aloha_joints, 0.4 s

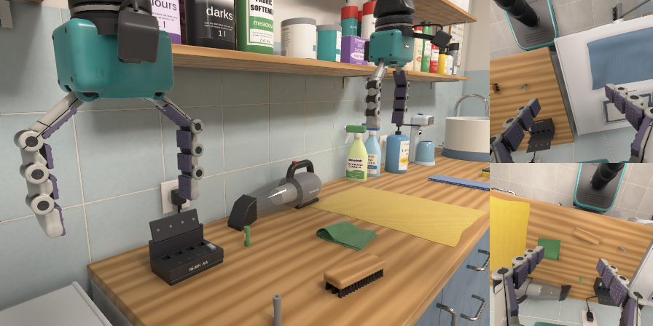R joints 2 10 118 0 89 -2, 485 -196 311, 1 0 -100, 1 100 0, 101. L joints 17 20 126 0 90 -17, 498 318 258, 0 0 -100, 0 100 0, 116. Torso joints 288. Camera 216 438 362, 71 -67 -20, -69 -72 -2
[0.292, 0.351, 2.198, 0.000, 1.570, -0.292, 1.00, 0.039, 0.180, 2.064, -0.001, 1.562, -0.030, 0.87, 0.288]

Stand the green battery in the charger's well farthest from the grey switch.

[0.291, 0.352, 2.199, 0.000, 1.570, -0.290, 1.00, -0.052, 0.378, 2.214, -0.043, 1.456, 0.177, 0.38, 0.288]
